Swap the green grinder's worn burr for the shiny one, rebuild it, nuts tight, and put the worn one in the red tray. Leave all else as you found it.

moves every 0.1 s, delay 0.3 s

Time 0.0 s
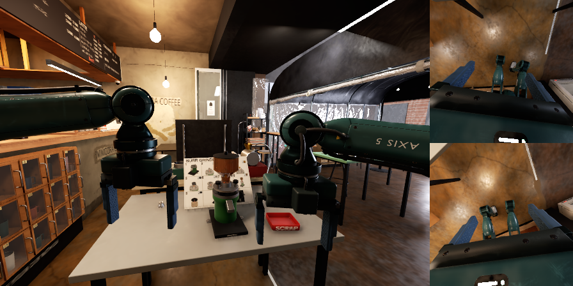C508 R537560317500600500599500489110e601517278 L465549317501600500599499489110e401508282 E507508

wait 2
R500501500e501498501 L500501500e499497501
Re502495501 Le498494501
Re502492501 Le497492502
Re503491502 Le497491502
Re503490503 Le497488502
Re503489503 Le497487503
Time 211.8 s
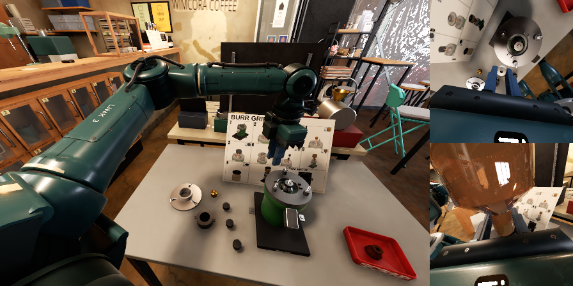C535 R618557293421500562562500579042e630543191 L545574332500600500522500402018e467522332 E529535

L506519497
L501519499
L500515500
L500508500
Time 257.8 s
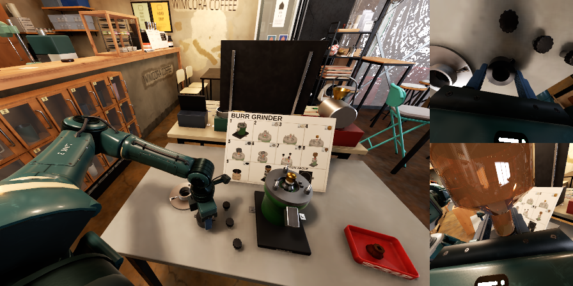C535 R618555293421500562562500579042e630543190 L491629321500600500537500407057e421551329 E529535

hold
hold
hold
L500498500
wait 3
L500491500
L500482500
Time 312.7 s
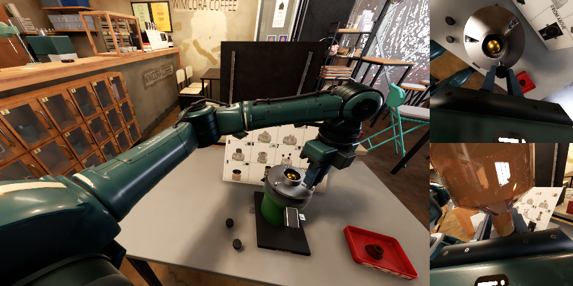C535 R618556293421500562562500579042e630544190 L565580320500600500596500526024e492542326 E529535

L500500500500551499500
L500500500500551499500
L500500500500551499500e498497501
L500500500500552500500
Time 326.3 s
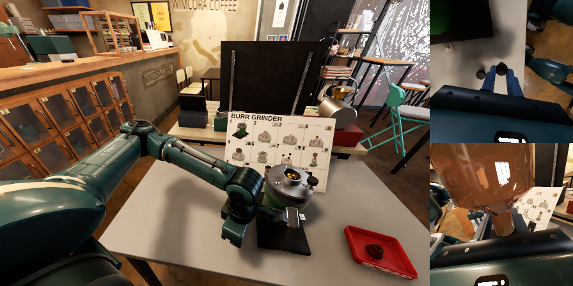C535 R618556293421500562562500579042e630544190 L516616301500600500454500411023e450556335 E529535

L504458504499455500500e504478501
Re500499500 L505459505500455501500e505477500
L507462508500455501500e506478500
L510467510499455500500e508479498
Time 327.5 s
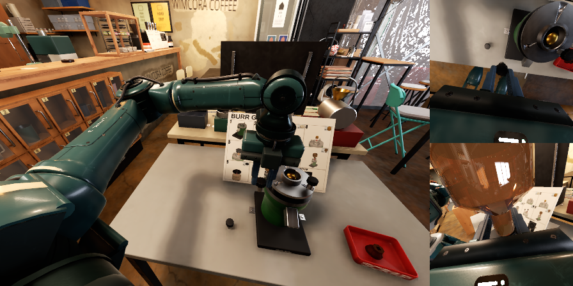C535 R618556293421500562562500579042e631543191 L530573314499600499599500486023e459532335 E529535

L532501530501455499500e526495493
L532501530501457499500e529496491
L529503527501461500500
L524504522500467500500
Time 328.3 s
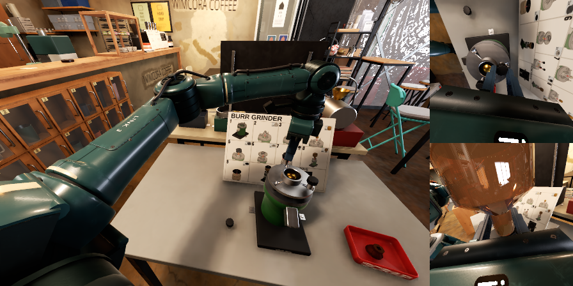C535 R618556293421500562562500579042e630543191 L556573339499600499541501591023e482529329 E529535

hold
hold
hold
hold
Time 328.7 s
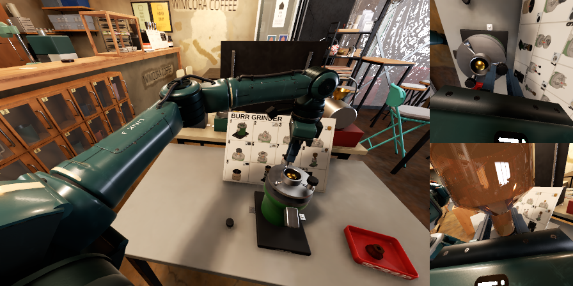C535 R618556293421500562562500579042e630543191 L557576340500600500534500594023e484531329 E529535

hold
L500501500
L500503499
L500505498
L500507498
L500500500
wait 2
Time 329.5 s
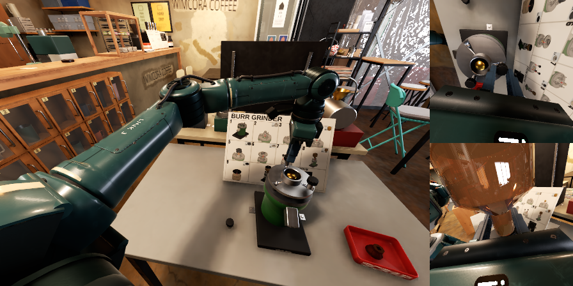C535 R618556293421500562562500579042e631543191 L558576340500600501534499594023e484531329 E529535

hold
L500500499
hold
L500500499
L500499499
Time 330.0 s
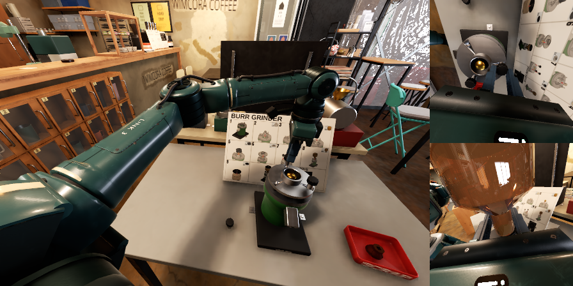C535 R618556293421500562562500579042e630543191 L557576340500600500534500594023e484531329 E529535

L501498499
L502498499
L502499499
hold
hold
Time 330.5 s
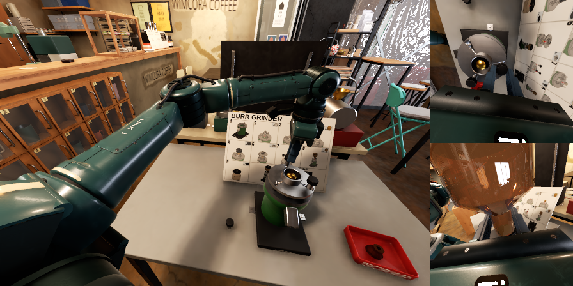C535 R618556293421500562562500579042e630543191 L558576340500600500534500594023e484531329 E529535

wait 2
L500503499
L500505499
L500505500
L500506500
L500505499
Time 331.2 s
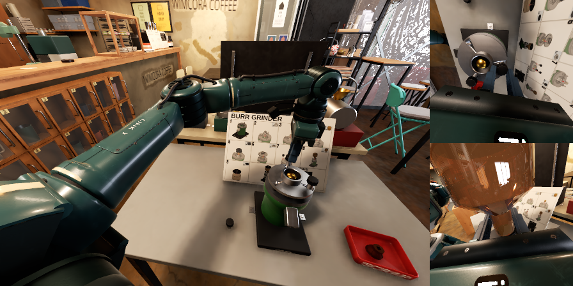C535 R618556293421500562562500579042e630543191 L558576339500600500534500594023e484531328 E529535

L500505499
L500500500
hold
L500500499
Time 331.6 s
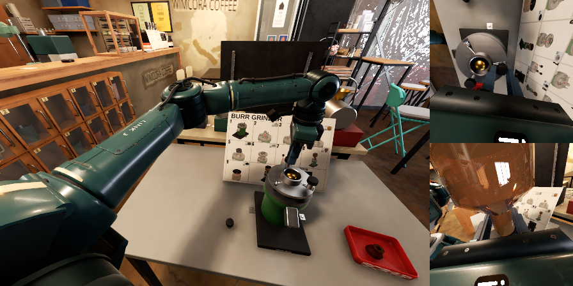C535 R618556293421500562562500579042e631543191 L558578340500600500534499594023e484532329 E529535

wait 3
L500500499500500500510
L500500499499500500509
hold
L499500500500500500500
hold
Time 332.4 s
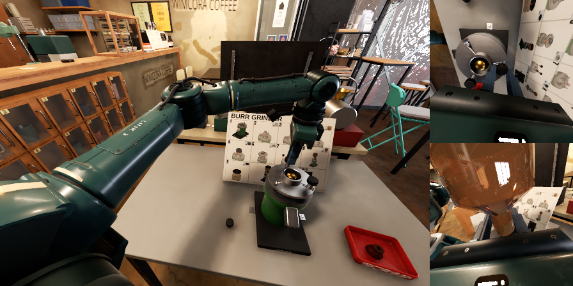C535 R618556293421500562562500579042e630543191 L558578340500600501534499594024e484532329 E529535

L499501501
L499502501
L498504501
L498504502
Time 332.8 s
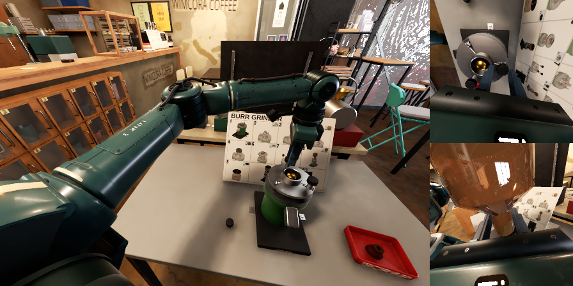C535 R618556293421500562562500579042e630543191 L558578339500600500534500594032e484532329 E529535

hold
hold
L500500500500500500483
hold
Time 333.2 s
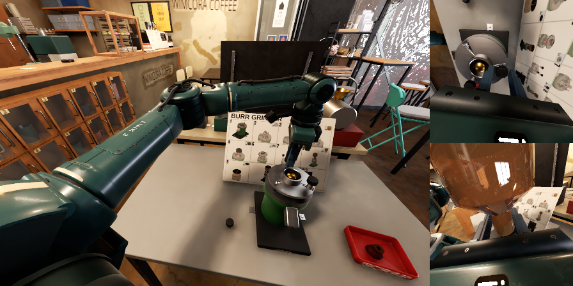C535 R618556293421500562562500579042e630543191 L557579340500600500534500594032e484533329 E529535

hold
hold
hold
hold
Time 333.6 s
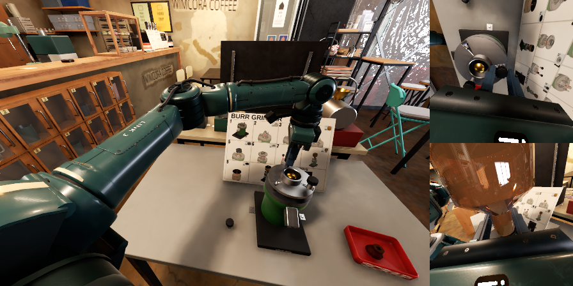C535 R618556293421500562562500579042e630543191 L557579340500600500534500594025e484533329 E529535

L500500500500523500500
L500500500500546500500
L500500500500554500500
L500500500500555500500e500500500
L500500500500555500500
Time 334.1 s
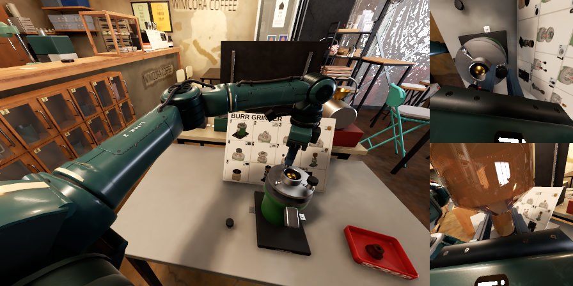C535 R618556293421500562562500579042e630543191 L557579340500600500556500583024e484533329 E529535

L500500500500555500500
L500500500500554500500
L500500500500554500500e499501500
L500501500500555500500
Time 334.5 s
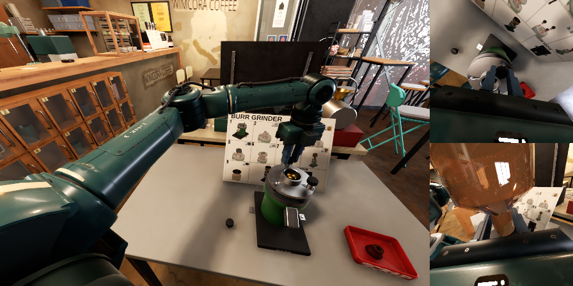C535 R618556293421500562562500579042e630543191 L557580340500600500599500515024e484534329 E529535

L500501500500555500500
L500501500500555500500e499500500
L500501500500555500500
L500501500500554500500
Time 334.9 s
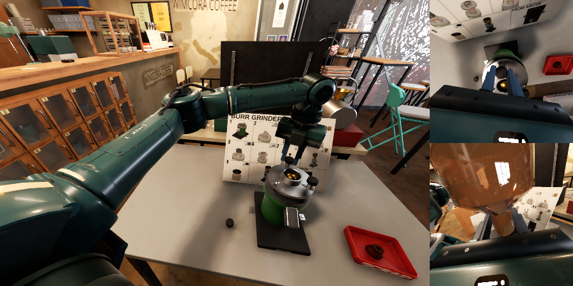C535 R618556293421500562562500579042e631543191 L557580340500600500578500437024e484535329 E529535

L500501500500554500500
L500501500500555500500e499500500
L500501500500555500500
L500501500500555500500
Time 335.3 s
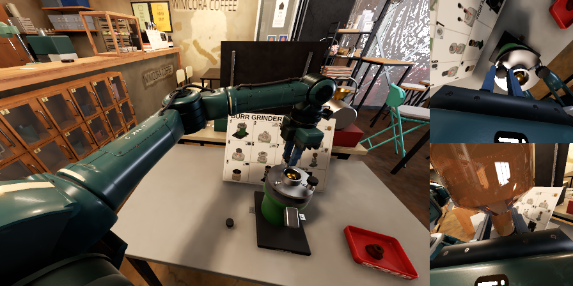C535 R618556293421500562562500579042e631543191 L557580340500600500506500400024e484536329 E529535

L500501500500555500500
L500501500500555500500e499500500
L500502500500554500500
L500502500500554500500
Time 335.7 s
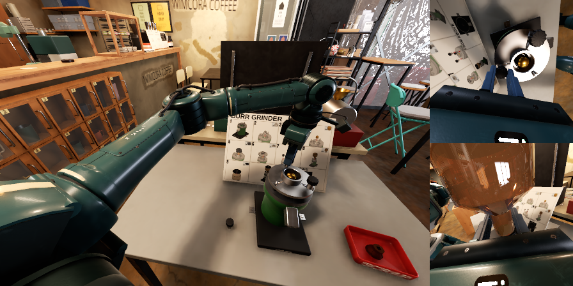C535 R618556293421500562562500579042e631543191 L557580340500600500430500429024e484536330 E529535

L500502500500555500500
L500502500500555500500e499499500
L500502500500555500500
L500502500500555500500
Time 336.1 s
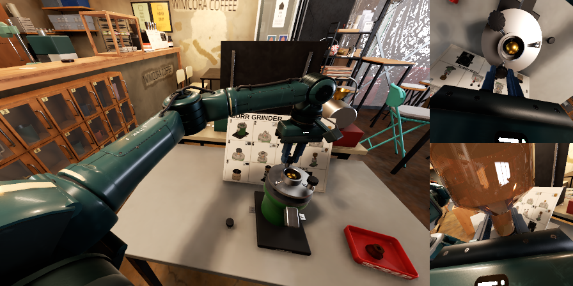C535 R618556293421500562562500579042e631543191 L557579340500600500400500504024e484537330 E529535

L500502500500551500500
L500502500500531500500
L500502500500511500500
hold
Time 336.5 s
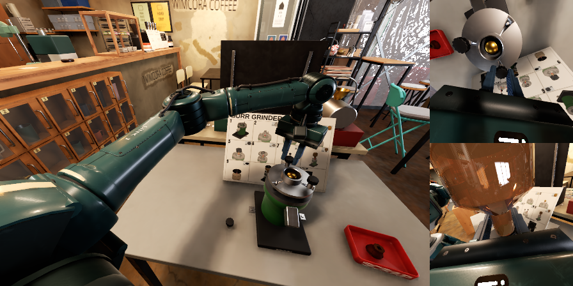C535 R618555293421500562562500579042e631543191 L557579340500600500436500576024e484536330 E529535

hold
L500500500500500500500
hold
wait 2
L500501500500476500510
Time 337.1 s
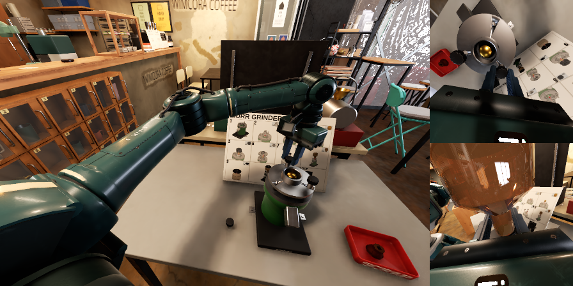C535 R618555293421500562562500579042e630543190 L557579340500600500451500587024e484537330 E529535

L500502500500453500509
L500501500500446500500e499499500
L500500500500445500500
L499500500500445500500
L500500500500446500500e500500500
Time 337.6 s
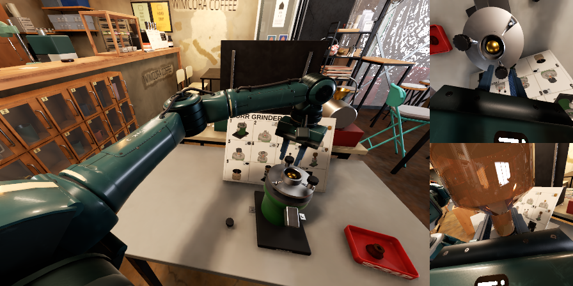C535 R618555293421500562562500579042e630543190 L557580340500600500418500557033e484538330 E529535

L500500500500446500500
L500499500500445500500e500498500
L499500500500445500500
L500500500500445500500e500496499
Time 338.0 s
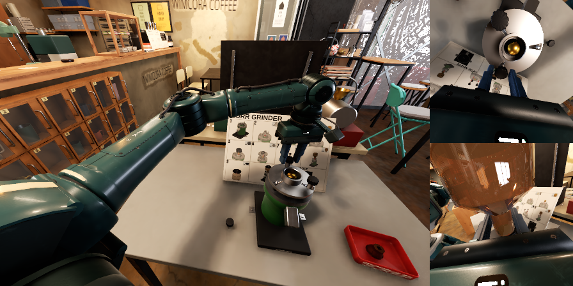C535 R618556293421500562562500579042e630543190 L557580340500600500402500478033e484538330 E529535

L500500500499446500500
L500499500500446500500
L500499500500445500500
L500500500500445500500e500498500
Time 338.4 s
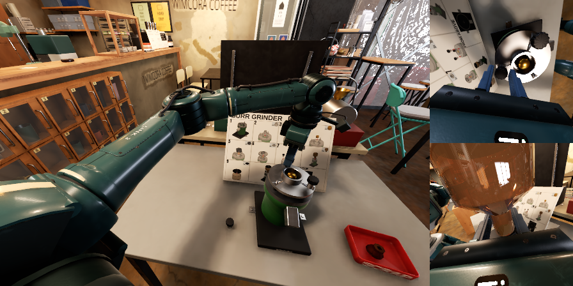C535 R618555293421500562562500579042e631542191 L557579340500600500451500413033e484536330 E529535

L500500500500446500500
L500500500500446500500
L499501500500445500500e499498500
L500500500500445500500
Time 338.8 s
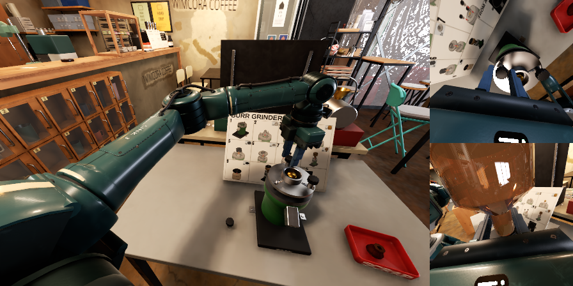C535 R618555293421500562562500579042e630543190 L557579340500600500531500405033e484536329 E529535

L500499500500446500500
L500499499500446499500
L500500500500445499500e498499501
L500500500500445500500
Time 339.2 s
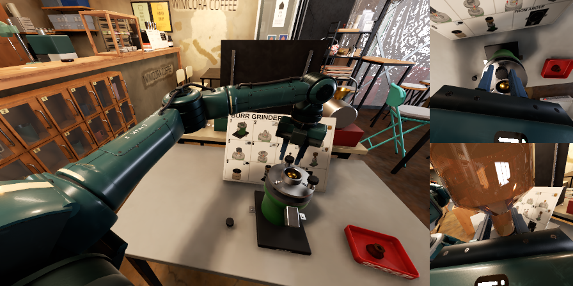C535 R618555293421500562562500579042e630543191 L557579340500600500591501459033e484535329 E529535

L500500500500446500500e500497500
L500500500500446500500
L500499500500445500500
L500500500500450500482e499496499
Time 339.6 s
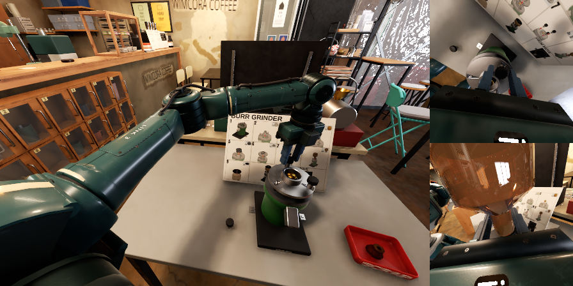C535 R618556293421500562562500579042e631543191 L557580340500600500592500540033e484535329 E529535

L500500500
L499499500500503500500
L500499500500529500500
L500499500500546500500
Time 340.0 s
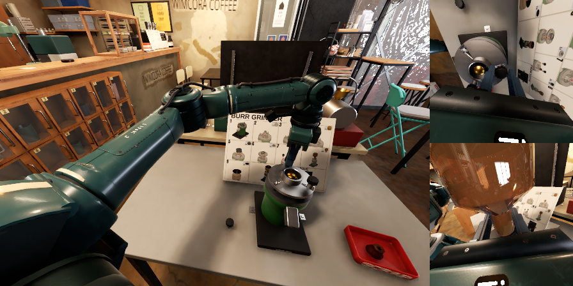C535 R618556293421500562562500579042e630543191 L557579340500600500540500592026e484534329 E529535

L500499500500552500500
L500499500500553500500
L500499500500554500500e499499500
L500499500500554500500
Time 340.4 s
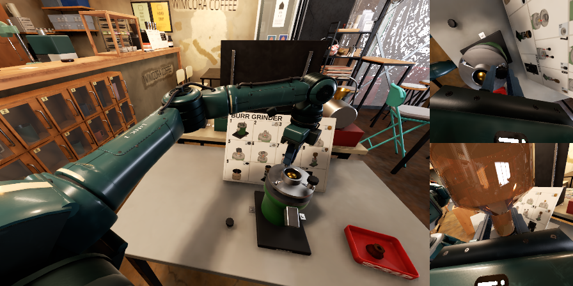C535 R618555293421500562562500579042e630543190 L557579340500600500578500562024e484535329 E529535

L500499500500553500500
L500499500500553500500
L500499500500554500500e499500500
L500499500500554500500
